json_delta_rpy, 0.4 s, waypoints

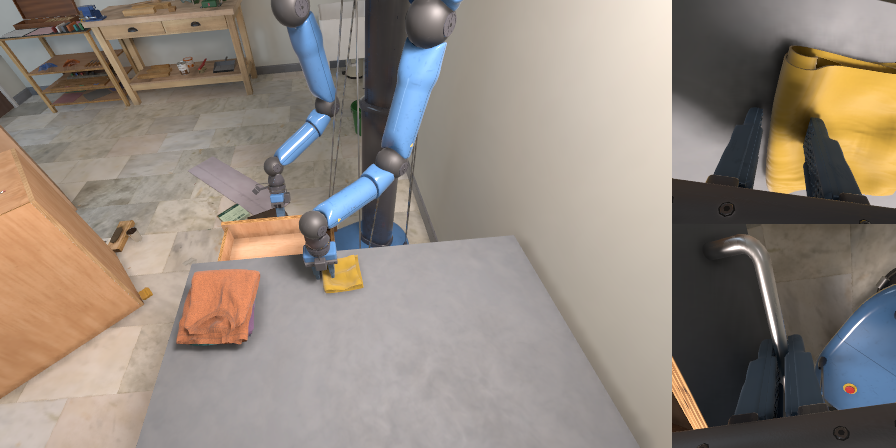R 331 -202 724, 32 24 -92, -72 -57 -40, 10. L 490 144 818, -2 5 -100, -62 79 5, 36. Base. Camera 893 529 1643, -53 -42 -73, -57 82 -6

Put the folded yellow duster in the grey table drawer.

{"right": {"position": {"x": -3.3, "y": 1.6, "z": -3.1}, "rotation": {"roll": 1.2, "pitch": 1.4, "yaw": -1.5}, "grip": 0.00}, "left": {"position": {"x": 0.1, "y": 0.0, "z": -5.7}}, "base": {"forward": -0.1, "left": 0.0, "turn_left": 0.0}}
